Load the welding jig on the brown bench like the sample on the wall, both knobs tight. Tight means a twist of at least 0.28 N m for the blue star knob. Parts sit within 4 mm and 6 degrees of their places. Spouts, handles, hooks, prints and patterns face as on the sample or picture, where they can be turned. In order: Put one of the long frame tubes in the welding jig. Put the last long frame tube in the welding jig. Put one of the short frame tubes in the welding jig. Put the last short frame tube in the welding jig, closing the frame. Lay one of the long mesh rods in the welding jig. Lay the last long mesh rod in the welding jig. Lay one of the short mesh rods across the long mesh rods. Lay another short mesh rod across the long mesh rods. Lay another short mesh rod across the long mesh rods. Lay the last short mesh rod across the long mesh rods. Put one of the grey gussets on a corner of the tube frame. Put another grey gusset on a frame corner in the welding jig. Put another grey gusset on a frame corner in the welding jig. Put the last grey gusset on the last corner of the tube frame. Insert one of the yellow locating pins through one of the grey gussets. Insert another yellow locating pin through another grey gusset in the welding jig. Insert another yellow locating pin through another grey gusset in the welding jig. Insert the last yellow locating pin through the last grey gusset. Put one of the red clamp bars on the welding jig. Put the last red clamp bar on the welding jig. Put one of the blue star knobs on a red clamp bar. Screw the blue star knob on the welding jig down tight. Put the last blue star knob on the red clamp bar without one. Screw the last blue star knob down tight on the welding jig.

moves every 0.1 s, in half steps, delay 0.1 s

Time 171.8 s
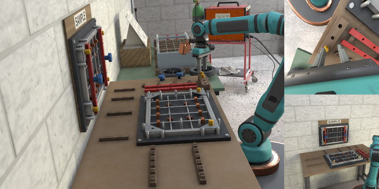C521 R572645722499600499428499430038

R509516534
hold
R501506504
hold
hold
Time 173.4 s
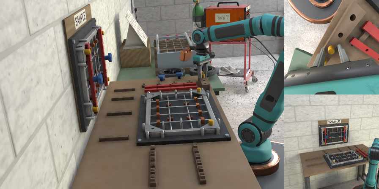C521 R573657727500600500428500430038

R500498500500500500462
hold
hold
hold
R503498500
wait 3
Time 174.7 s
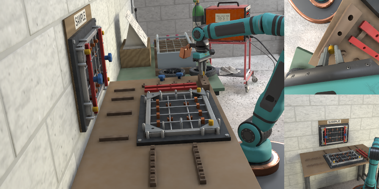C521 R573651727500600500428500430018

R500404494
R485418466
R469442431
R454468400
R447484385
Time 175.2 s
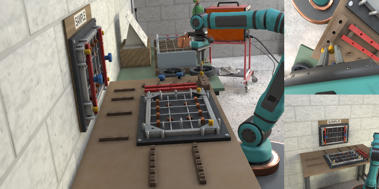C521 R570635721500600501428501430018

R443494378
R443498375
R441500374
R442500374
R440500372
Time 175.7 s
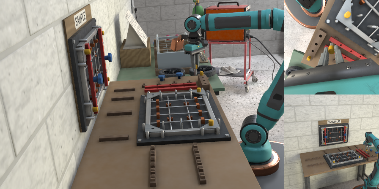C521 R558634696500600501428501430018

R440500372
R439498368
R439498365
R436500362
R434500361
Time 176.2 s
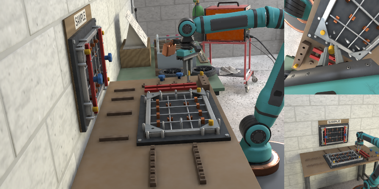C521 R545634670500600501428501430018

R434500361
R436500360
R436500360
R436500360
R437500361
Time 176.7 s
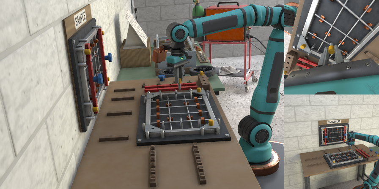C521 R532634642500600501428501430018

R437500361
R437500361
R434500361
R434498361
R434498361
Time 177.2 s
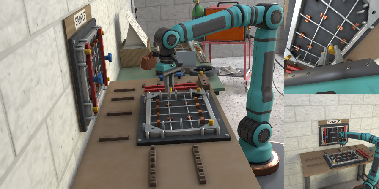C521 R519634614500600501428501430018

R436500362
R436502362
R437508367
R440522372
R450538390
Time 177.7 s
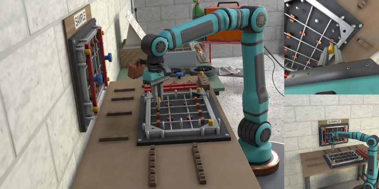C521 R505635586500600501428501430018

R465556424
R481558456
R493544485
R500524497
hold
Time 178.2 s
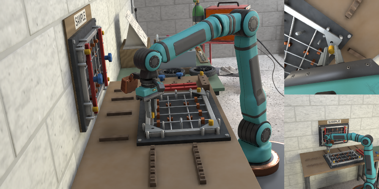C521 R499645573500600500428500430018

hold
R501498501
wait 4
R503496503
hold
hold
R503502503
R501508504500502503500
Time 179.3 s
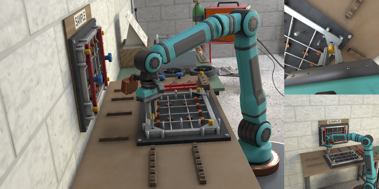C521 R499646573500600500428500430018

R501518504
R501520504
R503518503500500500500
R501512501
hold
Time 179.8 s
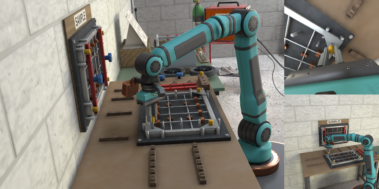C521 R499650573499600500428499431018

hold
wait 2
R503502503
R504510501
R504518501
R503522500
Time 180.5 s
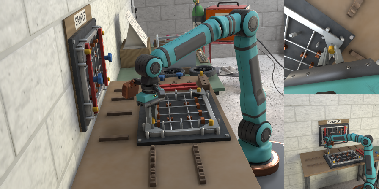C521 R499651573499600500428500431018

R501524501
R501522501
R501514501
R501508501
hold
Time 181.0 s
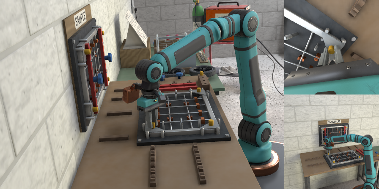C521 R499656573499600500428500431018

hold
hold
hold
R503498503500500500519
hold
hold
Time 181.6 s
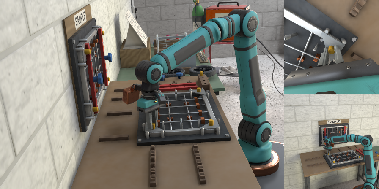C521 R499657573499600500428500431027

hold
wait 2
R501484501
R501468501
R504444507
R509428520
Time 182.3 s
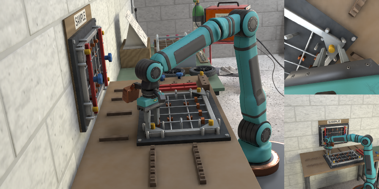C521 R499654573499600500428500431037

R525436552
R540454588
R552476616
R558488630
R560496632
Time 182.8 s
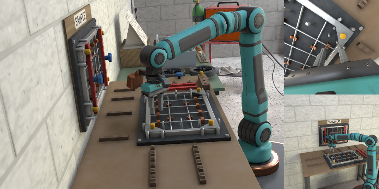C521 R505645587499600500428500431037

R561498633
R561498633
R561498633
R561496633
R561498633
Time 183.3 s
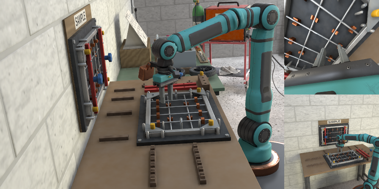C521 R517645614499600500428499431037

R561498633
R561498633
R561498633
R561496633
R561498633
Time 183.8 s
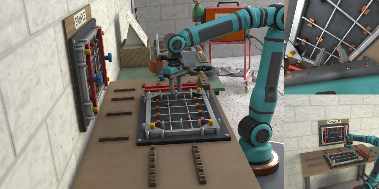C521 R529645641499600500428499431037

R561498633
R560498634
R560498634501498499500
R560498634
R561498633
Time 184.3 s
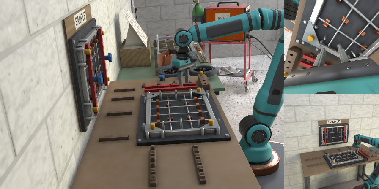C521 R542645669499600499428499431037

R560496633
R560498633
R560498633
R560498633
R560498633
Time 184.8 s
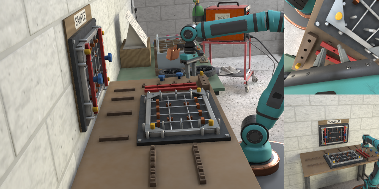C521 R554645696499600499428499430037

R560498633
R559498635
R559498635
R559498632
R556500624
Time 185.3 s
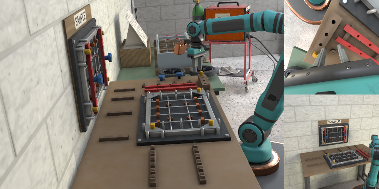C521 R566645722499600499428499430037

R547506604
R535512579
R522514549
R510512524
hold
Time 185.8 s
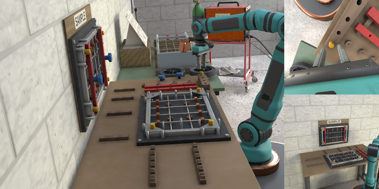C521 R573647740499600500428499430037

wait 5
R501500499
hold
hold
hold
R500512497
